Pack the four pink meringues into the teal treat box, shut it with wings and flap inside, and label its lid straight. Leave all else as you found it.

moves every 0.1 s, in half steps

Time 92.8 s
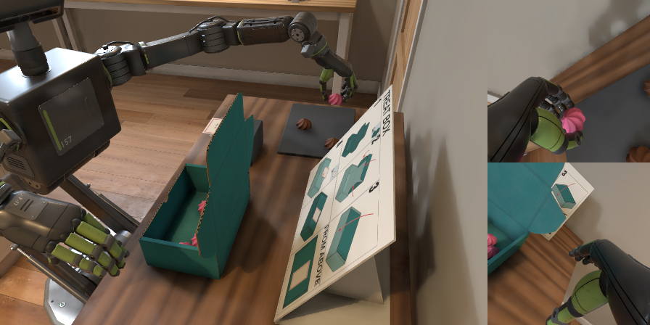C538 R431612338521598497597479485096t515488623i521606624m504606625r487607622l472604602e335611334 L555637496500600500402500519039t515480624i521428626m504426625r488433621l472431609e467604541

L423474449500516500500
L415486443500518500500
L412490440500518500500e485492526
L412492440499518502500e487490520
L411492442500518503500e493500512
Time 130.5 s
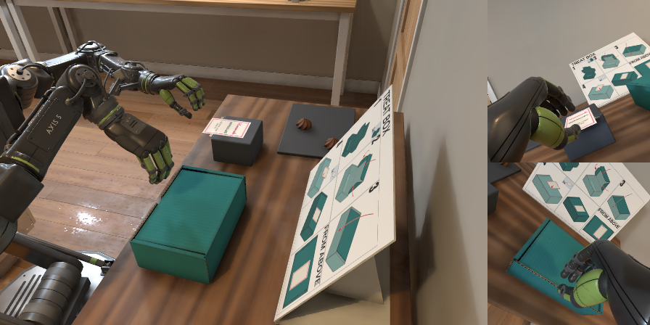C538 R444624402504600499595496470009t515535624i521558625m504559625r488559622l473561609e394597340 L454630472561565454436574520025t515472624i521433625m504433625r488431622l473429609e362624558

Rt500501500i500500499m500499500
Ri500501500 L498498499
hold
hold
R497498498 L498498496
R495496496
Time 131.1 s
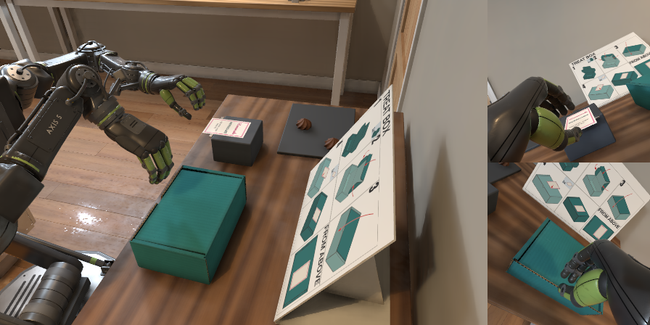C538 R444624402504600499595496470007t515536624i521558625m504558625r488559622l473561609e394597340 L455630472561565454436574520028t515475625i521432625m504432625r488431622l473429609e362624558

hold
hold
hold
L506520495498500493500
L517540491494500485500
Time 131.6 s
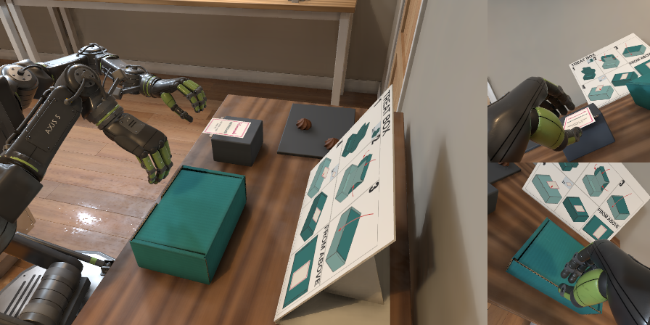C538 R444624402504600499595496470007t515536624i521558625m504558625r488559622l473561609e394597340 L456633471563562453439577519028t515475625i521432625m504432625r488431622l473429609e362626557

L531542489494500485500
L538530486496500489500t500494500i500504501m500504501r500505500l500505500e522556474
L538516486498498493500e528534476
L533504487499498494500t500494500i500505500m500504500r500505500l500505500
L519498492500500497500t500495500i500507500m500506500r500505500l500505500
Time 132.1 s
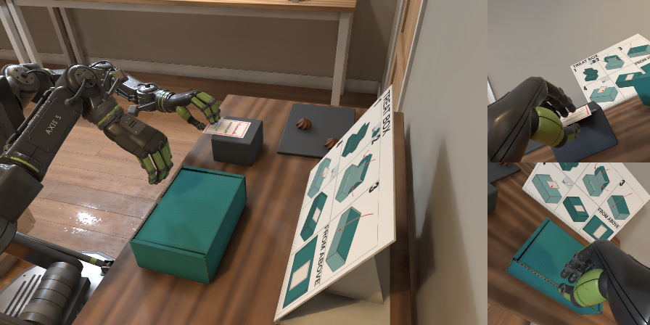C538 R444624402504600499595496470007t515536624i521558625m504558625r488559622l473561609e394597340 L466639468568555451445582517018t515469625i521436626m504436625r488436622l473434609e368639551

Lt500495500i500507500m500506500r500505500
Lt500495500i500506500m500505500r500505500l500504500
Lt500495500i500507500m500506500r500505500l500504500
Lt500495500i500507500m500506500r500505500l500504500
Lt499495500i500507500m500506500r500505500l500504500
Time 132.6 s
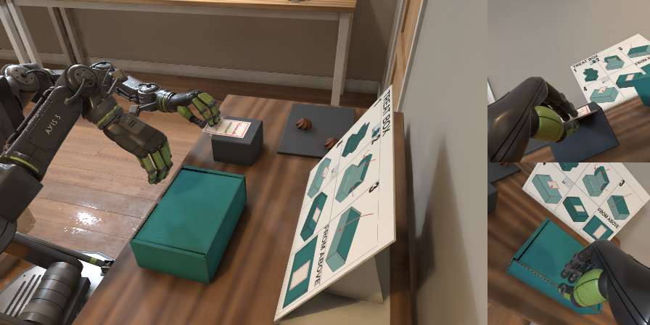C538 R444624402504600499595496470007t515536624i521558625m504558625r488559622l473561609e394597340 L466639468568555451445582517003t515463625i521446627m504444626r488444622l472441609e369639551

Lt500498499i500504499m500501499r500508500l500507500
Lt500494497i499504498m501502498r500502499l500509500
Lt501493497r500502499
Lt501492498m500502499r501503498
R500498497 L498496499500500500500i500503499r500502499
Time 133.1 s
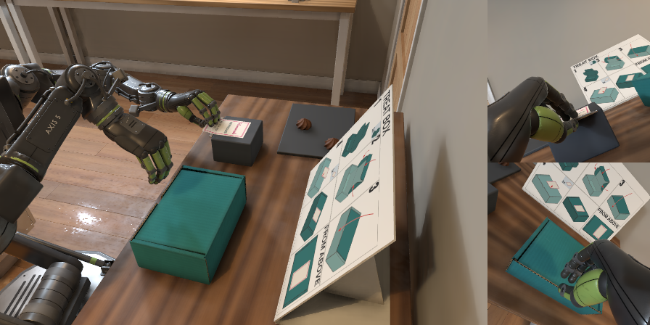C538 R444624402504600499595496470007t515536624i521558625m504558625r488559622l473561609e394597340 L466639468568555451445582517000t515461624i521448626m504445625r487445622l472450609e369639551

R509498482500494503500 L492482501498500496500
R520496460500488507500e485500471 L485464503497500490500t501494498i500504499
R531496440501482511500 L476448505495500486500
R539494429501478511500 L472438504495500484500t500498499
R544494423501476511500 L471436495495500484500i500503499
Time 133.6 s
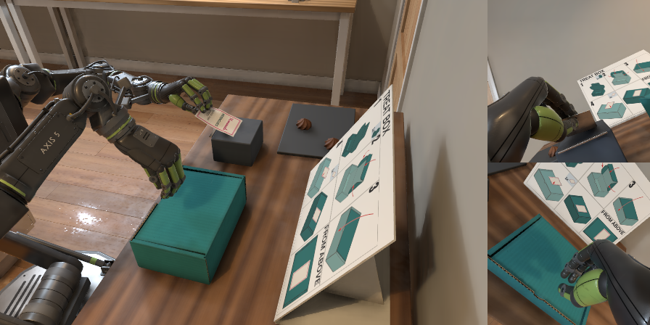C538 R452623389495600499599504484007t515536624i521558625m504558625r488559622l473561609e390598333 L461627469573546449455588514000t515460624i521449626m504446625r487447621l472450609e366639552

R545496421500474513500 L471440482495500484500
R545494421500474513500 L478454453497500488500
R543494427500478510500 L486474419497500490500
R534496443500482507500 L494486400498500493500e571534444
R520498460501488506500 L496494394
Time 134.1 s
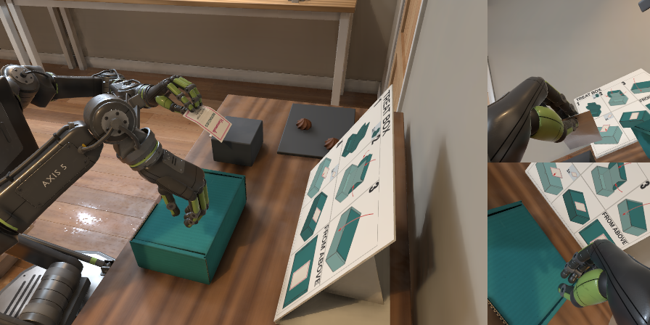C538 R462623370485599498599515505007t515536624i521558625m504558625r488559622l473561609e388600329 L458618450577537448463592511000t515460624i521449626m504446625r487447621l472450609e375644544

R507496480500494503500 L496494394498502496500
L496496394499502494500
L496496394e561530408
L496494394500500497500e555522406
L496496394498500496500e545522401
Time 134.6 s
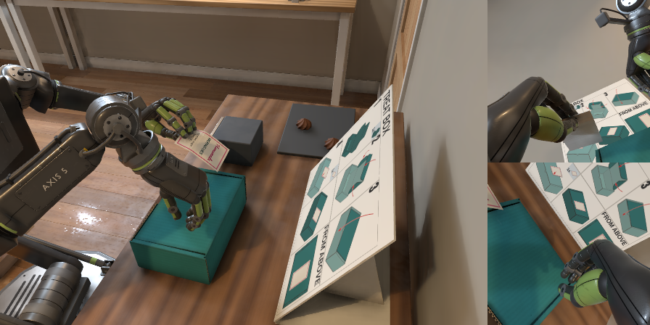C538 R463622369484599498598516507007t515536624i521558625m504558625r488559622l473561609e388600329 L457617421578534447466594510000t515460624i521449626m504446625r487447621l472450609e392653520

L497496395498500496500e538520398
L497496395498502496500e531516398
L496496396498502496500e524510400
L495500401e515508401
L494504410500500497500e505508411
